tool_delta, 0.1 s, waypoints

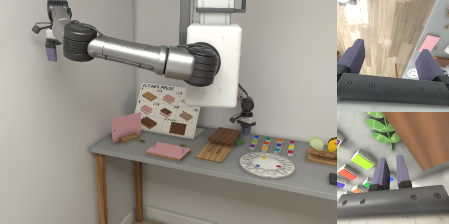R 456 721 1891, 3 100 2, -62 0 78, 16. L -421 213 1388, -3 100 7, 40 -5 92, 94. Base. Camera 774, 0 30 95, 100 -1 0

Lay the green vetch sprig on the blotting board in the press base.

R501501529500501502500 L500500500 B499500500
